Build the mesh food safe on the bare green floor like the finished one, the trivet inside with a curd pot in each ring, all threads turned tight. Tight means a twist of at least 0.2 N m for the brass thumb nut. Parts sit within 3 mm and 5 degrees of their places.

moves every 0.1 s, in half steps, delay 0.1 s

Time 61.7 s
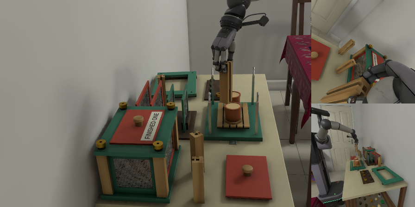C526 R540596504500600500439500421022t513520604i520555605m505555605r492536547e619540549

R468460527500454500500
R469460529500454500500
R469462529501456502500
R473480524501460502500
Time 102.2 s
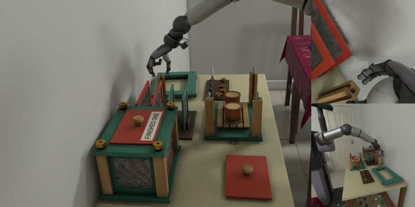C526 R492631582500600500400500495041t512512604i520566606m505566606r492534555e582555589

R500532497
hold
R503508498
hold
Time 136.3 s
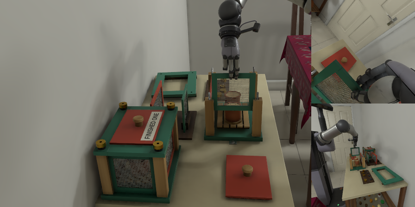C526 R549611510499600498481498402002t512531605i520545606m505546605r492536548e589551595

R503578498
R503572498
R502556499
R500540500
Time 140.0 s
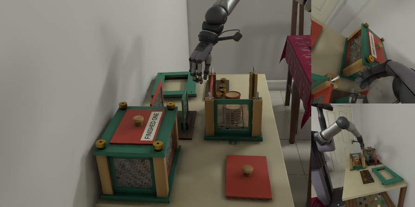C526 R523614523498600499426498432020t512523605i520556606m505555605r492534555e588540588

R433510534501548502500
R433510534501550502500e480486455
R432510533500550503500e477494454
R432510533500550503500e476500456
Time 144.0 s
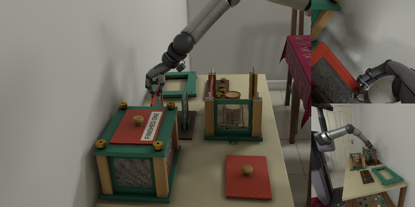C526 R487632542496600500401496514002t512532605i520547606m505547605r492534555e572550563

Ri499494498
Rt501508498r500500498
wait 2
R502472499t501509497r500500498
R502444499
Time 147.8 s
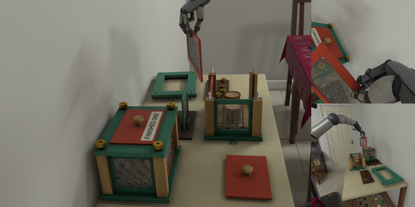C526 R520575519496600499401495487002t512532605i520547606m505546605r491536548e605534568

R499552496e500552500
R502540499e500546500
R503520500e502530499
Rt500509497
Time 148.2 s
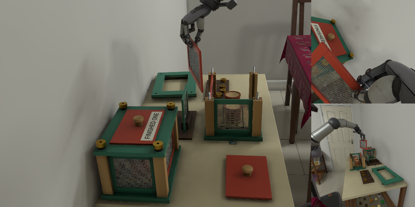C526 R520583519496600499401496487002t512532605i520547606m505546605r491536548e605540568

R503498498
hold
R503500498
hold
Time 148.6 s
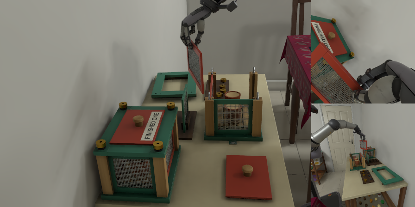C526 R520584519496600499401496487002t512532605i520546606m505546605r491536548e605542568

R507500499
R529500505500504500500
R557502514500508500500
R592502525500514500500
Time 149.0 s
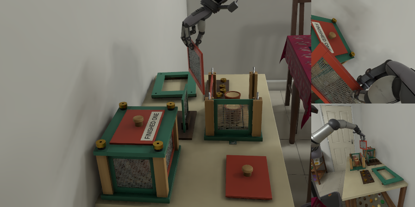C526 R521584519496600499401496488002t512532605i520546606m505546605r491536548e606541569

R616504532500516500500e571436559
R631506535500518500500e581438559
R637508536502520499500e584444554
R638510538502520499500e590450547
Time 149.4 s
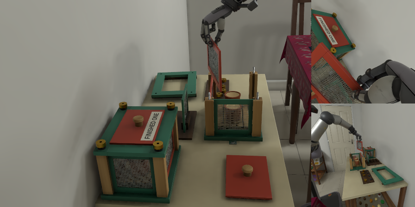C526 R541586525495600499400495498002t512532605i520546606m505546605r491536548e621528580

R637508536502520499500e585460545
R630508534502518499500e568482556
R617508531502516499500e543504565
R583512522502512499500e517516555
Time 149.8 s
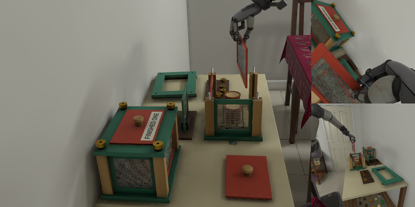C526 R564587531495600500401495509002t512532605i520546606m505546605r491536548e634524589

R548516513500508500500e500516536
hold
R506508498
hold
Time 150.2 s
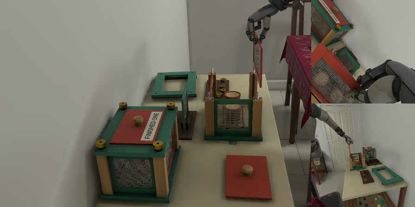C526 R573589534495600500401495514002t512532605i520546606m505546605r491536548e634525594

hold
R502498499
hold
R498498497500502500500e494504499
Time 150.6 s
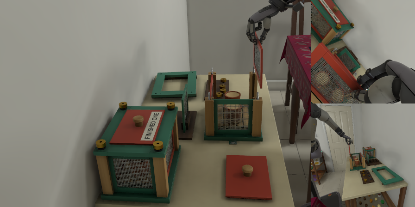C526 R573590534495600500401495514002t512532605i520546606m505546605r491536548e634526594

R498502497500506500500e487506500
R498508497e483510501
R499514496e482512503
R500520497e484510502
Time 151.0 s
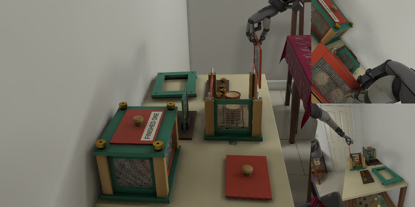C526 R573590533495600500401495516002t512532605i520546606m505546605r491536548e632526594

R500522497e487508500
R500522497
R500522497
R502520499
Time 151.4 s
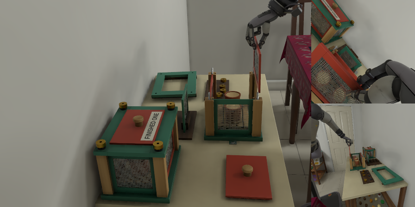C526 R572594533495600500402495517002t512532605i520546606m505546605r491536548e630528594

R502518499
R502518499
R500518497
R500512497
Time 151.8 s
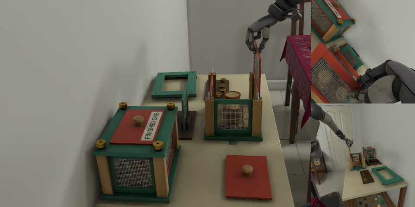C526 R573598533495600501401495517002t512532605i520546606m505546605r491536548e629528594

hold
hold
hold
hold
hold
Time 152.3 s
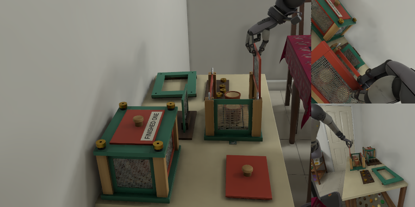C526 R573599533495600500401495517002t512532605i520546606m505547605r491536548e628528593

R500500497
hold
Rt501508497m500495497
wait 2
R499482498
R499466498
R500452497
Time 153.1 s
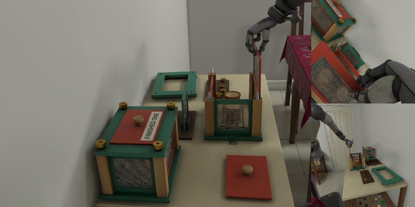C526 R572598533495600500401495517002t512531605i520546606m505546605r491536548e628528593

R503450498
R503456498e507502512
R502466499e500508513
R499480498e495508509
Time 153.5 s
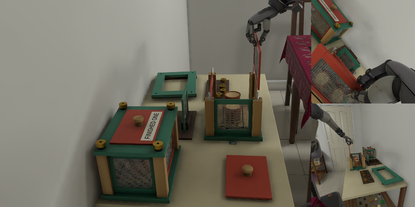C526 R573590533495600500401495516002t512531605i520546606m505546605r491536548e631527594

hold
R500496497
hold
hold
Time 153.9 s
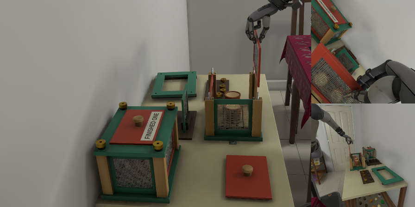C526 R572589533495600500401495517002t512531605i520546606m505546605r491536548e631528596

R502508499498502501500t501508498m500497499
R500518497496502501500
R500522497
R500522497
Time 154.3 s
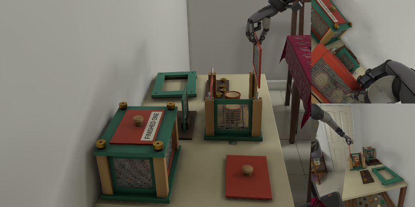C526 R572590533495600499402495517002t512531605i520546606m505546605r491536548e631528596

R500522497
R502524499
R502524499
R502522499
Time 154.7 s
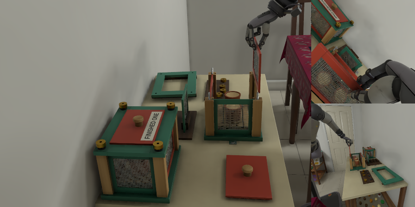C526 R572595533495600499402495518002t512531605i520546606m505546605r491536548e629529595

R500520497
R500518497
R500518497
R502516499
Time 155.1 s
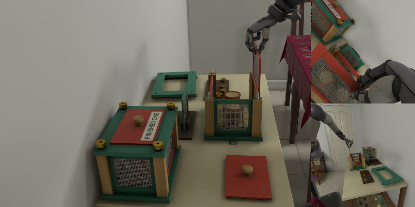C526 R572598533495600498402495518002t512531605i520546606m505546605r491536548e628529595

R502512499
hold
R502502496
hold
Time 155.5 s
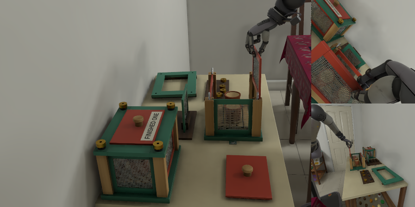C526 R572600533495600498402495517002t512531605i520546606m505547605r491536548e627529594

hold
R500480497
R500462497e511498507
R500446497e516496511
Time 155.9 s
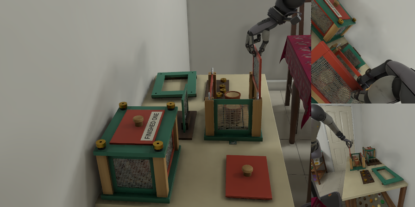C526 R572599533495600498402495517002t512531605i520546606m505547605r491536548e628529594

R502444499e517496509
R502448499e515496506
R502460499
R500474497
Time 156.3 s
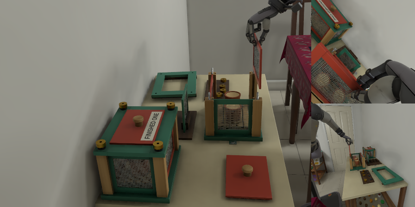C526 R572590533495600498402495518002t512531605i520546606m505547605r491536548e630529596

hold
hold
hold
hold
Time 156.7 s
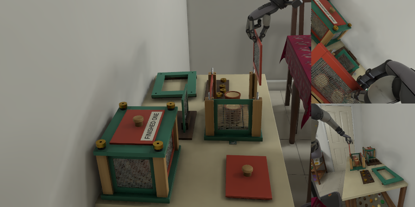C526 R572588533495600498402495517002t512531605i520546606m505547605r491536548e631528596

R502506499503502500500
R500512497504506502500
R500518497506506501500
R500518497506506501500t502508498m500496498
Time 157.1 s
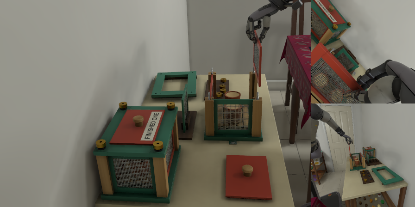C526 R572589533494600500402495519002t512531605i520546606m505547605r491536548e631528595

R500520497
R502520499
R502522499
R502522499
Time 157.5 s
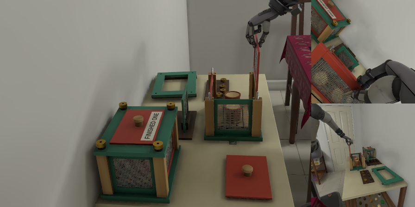C526 R572593533494600502402494521002t512531605i520546606m505546605r491536548e630527593

R500522497
R500522497
R500520497
R502518499
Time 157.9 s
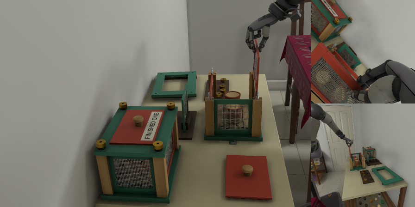C526 R572597533494600502402494521002t512531605i520546606m505546605r491536548e629528592

R502518499
R502518499e489506499
R500512497e490506500
hold
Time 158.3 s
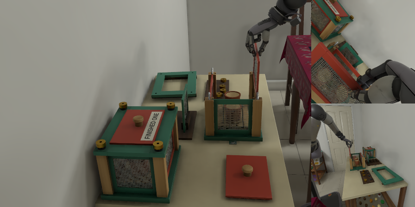C526 R572600533495600502402494521002t512531605i520546606m505546605r491536548e627528591

hold
hold
R502518499
R500542500
R500564500
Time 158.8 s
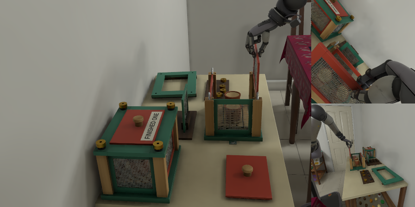C526 R572601533494600502402494521002t512531605i520546606m505546605r491536548e626529591

R499574498
R500578497e461522479
R502580499e457528480
R502578499500498500500
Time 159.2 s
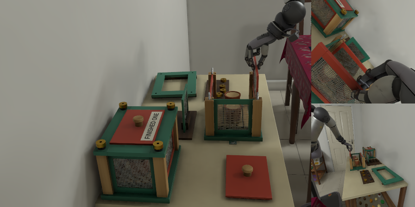C526 R572615533495600502402494521002t512531605i520546606m505546605r491536548e619532587

R502572499
R502556499
R502540499
R502528499
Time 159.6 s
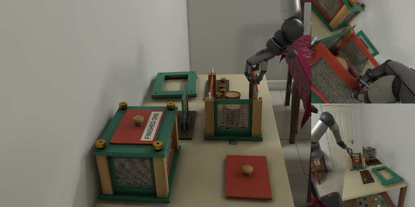C526 R572626533495600502402494520002t512531605i520546606m505546605r491536548e614536584

R502520499
R500512497
hold
hold
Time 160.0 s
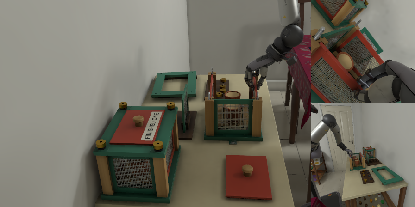C526 R572630533495600502402494520002t512531605i520546606m505546605r491536548e612538583

R502500499
hold
Rt501506498i500497499m500497499
Rt500502500i500499500m500499500
Rt500499500i500501500m500501500
Rt500498500i500502500m500502500
Rt500497500i500504500m500504500
Rt500496500i499505500m500505500
Rt500496500i499505500r500499503
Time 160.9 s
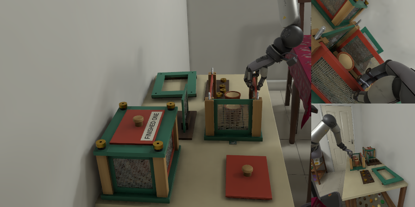C526 R572630533495600502402494520007t512529605i520548606m506549605r491536548e611538583

Rt501497499i500503499r501498505
Rt501499499r501498506
hold
R502494499t500499500i500502500m500502500
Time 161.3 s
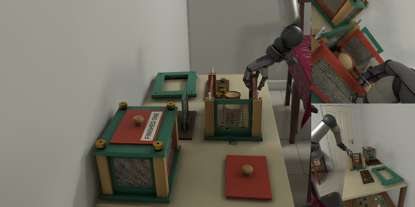C526 R572630533495600502402494520014t513526605i520553605m506552605r492534553e611538583

R502476499r500500501
R494454499t500497500i500502500m500503500
R467440500t500498500
R436440502499498498500i500501500
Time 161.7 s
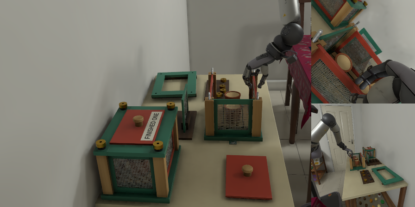C526 R572627533495600502402494520018t513524605i520555605m506555605r492534555e613536584

R404460503499496498500e495510514
R385480505e477526503
R375496505500496500500e463536491
R372500505498496501500e459540483
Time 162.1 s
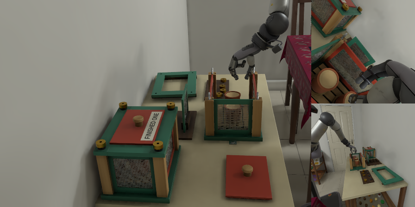C526 R555619534496600501402495519020t513523605i520555605m506556605r492534555e612538585

R372502505498496501500e457544477
R374502507498496501500e456550473
R372502505500496500500e454556467
R375502505500496500500e453562463
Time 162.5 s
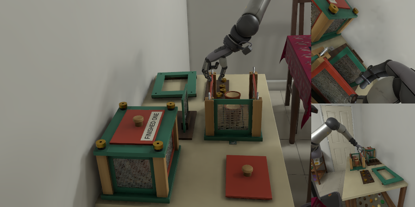C526 R533620536496600501401496516020t513523605i520555605m506556605r492534555e605546581

R387510504e457566460
R407518504500496503500
R440526501
R473528498
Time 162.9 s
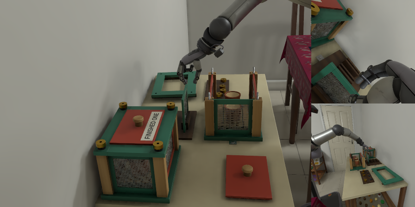C526 R514622537496600500401496514020t513523605i520555605m506556605r492534555e598557575

R493520498
hold
R503500498500500500500
hold
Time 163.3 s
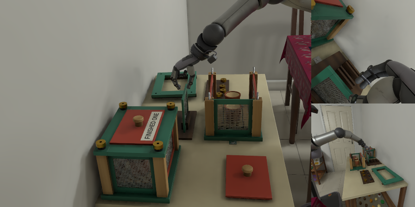C526 R511625537496600500401496514020t513523605i520555605m506556605r492534555e597559574

hold
R504514499
R504528499
R504536499
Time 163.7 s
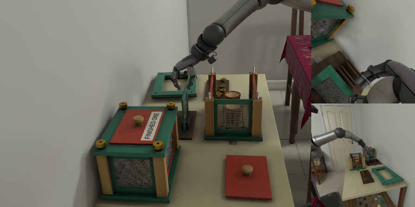C526 R512628537496600500401496514020t513523605i520555605m506556605r492534555e597560574

R502532499
R502520499
hold
hold
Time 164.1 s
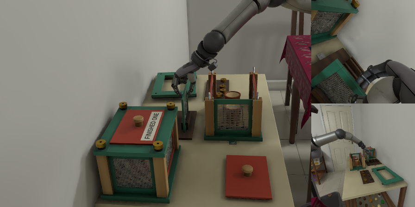C526 R512632537496600500401496514020t513523605i520555605m506556605r492534555e596561573

Rt500505500i500496500m500495500
hold
Rt500505500i500495500m500494500
Rt500505500i500495500m500494500
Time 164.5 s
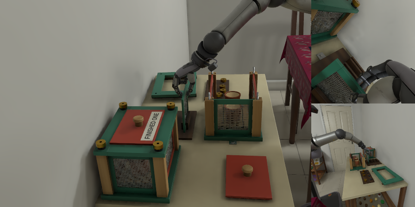C526 R512632537496600500401496514012t513527605i520552605m506552606r492534555e596561573

Rt500505500i500495500m500494500
Rt500505500i500495500m500494500
Rt500502500i500495500
Rt500503499i500499500m499498499
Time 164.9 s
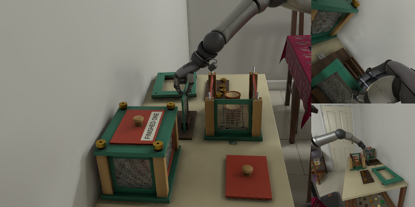C526 R512632537496600500401496514003t513530605i520547606m506546606r492534555e596561573

Rt501508497i499498498m499497497r500500499
Rt501510496i499498498m499497497r500500497
Ri499496499m500495498
Rt500508498
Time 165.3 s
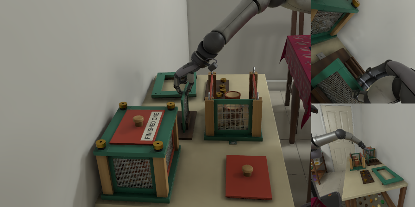C526 R512632537496600500401496514002t513532604i520547605m505546605r492534553e596561573

Ri499495499r500500498
Rr500500498
hold
Ri499497498r500501498
hold
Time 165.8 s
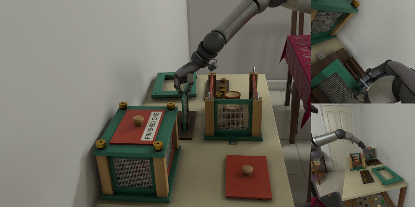C526 R512632537496600500401496514002t513531605i520546606m506545606r492534550e596561573

hold
hold
R504498499i500496499r499501499
hold
hold
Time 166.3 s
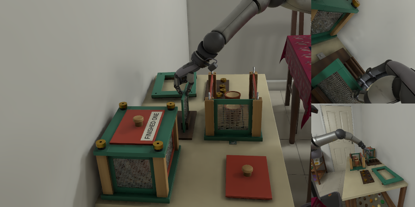C526 R512632537496600500401496514002t513531605i520547605m506545606r492535549e596561573

hold
R502472499
R502442499
R502404499e514464512
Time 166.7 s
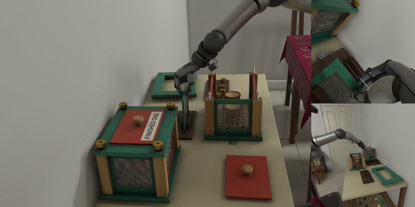C526 R512631537496600500401496514002t513531605i520546605m506545606r491536548e596561573

R504380499e518458514
R506366501500498500500e521456514
R510364503500494500500e522456516
R522374508502482499500
